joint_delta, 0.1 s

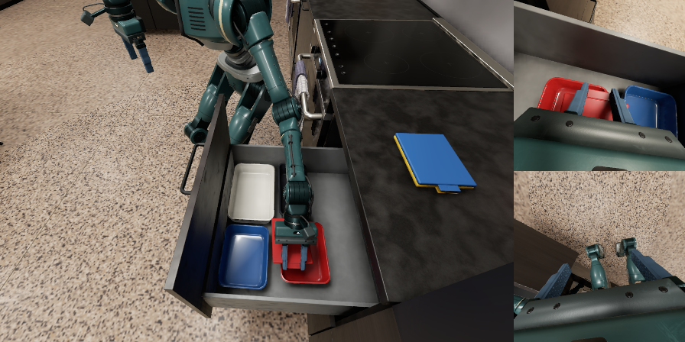R joints 102 7 -83 100 -76 96 -85, 349 51 444, 0 0 -100, 0 -100 0, 110. L joints -1 37 40 61 31 -45 -2, 348 754 116, 46 48 -75, 72 -69 0, 39. Torso joints 294. Camera 553 837 787, -41 -47 -78, -75 66 -1

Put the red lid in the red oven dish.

R500501500501500500500500 L511531502421556533437497
